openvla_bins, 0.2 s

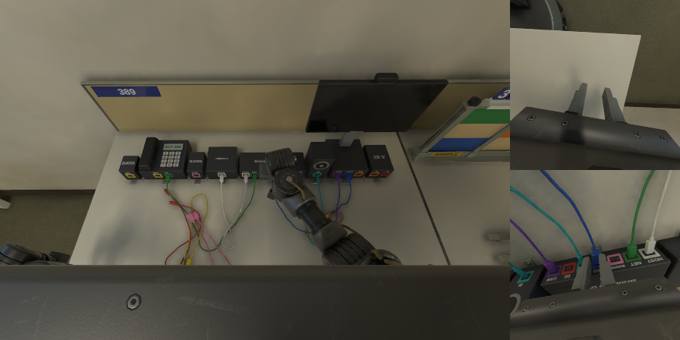R 71 29 868, 0 25 97, -100 1 0, 16. L -530 310 691, 0 50 87, -98 -15 9, 30. Base. Head 0 60. Camera 829, 0 -50 -87

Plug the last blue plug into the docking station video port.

155 146 106 120 131 133 37 128 128 128 128 128 128 69 128 128 128 128 128
